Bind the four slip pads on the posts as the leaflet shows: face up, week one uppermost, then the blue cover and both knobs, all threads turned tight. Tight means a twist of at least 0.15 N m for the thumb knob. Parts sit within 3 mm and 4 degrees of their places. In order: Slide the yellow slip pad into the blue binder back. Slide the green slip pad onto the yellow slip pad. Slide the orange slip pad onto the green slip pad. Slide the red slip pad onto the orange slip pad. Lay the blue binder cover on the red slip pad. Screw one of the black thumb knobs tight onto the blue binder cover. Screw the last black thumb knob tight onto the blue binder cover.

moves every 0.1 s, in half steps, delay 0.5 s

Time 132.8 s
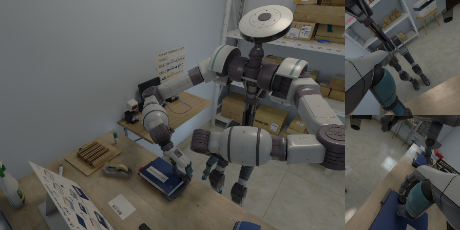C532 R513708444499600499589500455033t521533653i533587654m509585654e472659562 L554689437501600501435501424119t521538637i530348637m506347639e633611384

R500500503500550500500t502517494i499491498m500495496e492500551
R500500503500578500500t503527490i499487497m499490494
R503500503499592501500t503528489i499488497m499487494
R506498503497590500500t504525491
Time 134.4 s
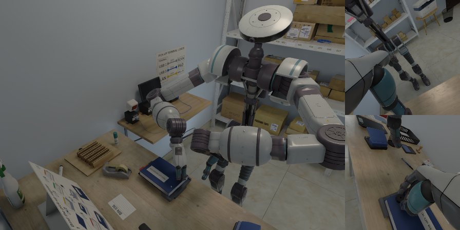C532 R513708444500600500500500400005t514548651i534581654m509567651e477669578 L554689437501600501435501424119t521538637i530348637m506347639e633611384

R511498497500492500500i500501500
R510498499499488499500t501500500m501502500
R508498500499474499500t502500500i500501500
R508498500501452499500t502500499i500501500m500503501
R507498499501438499500t502495499i500505500m500508501
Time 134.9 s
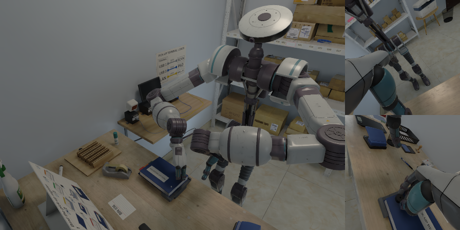C532 R513707444500600500501500400006t514547651i533581654m508566651e477669578 L554689437501600501435501424119t521538637i530348637m506347639e633611384

R508498497500432497500t505488501i500509500m500517503
R507498499500446497500t507486502i500507501m501520504
R503500500500474497500t505491502i500503501m501519505
R499500501t502497501i500499500m501506502
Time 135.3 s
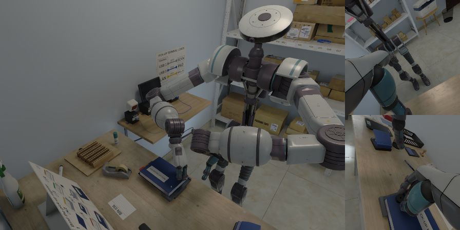C532 R513707444499600500520500402009t514545651i533583654m508566650e475666578 L554689437501600501435501424119t521538637i530348637m506347639e633611384

R499500501500500500500i500497500m500497501
Rm500494499
Ri500497500
Ri500497500
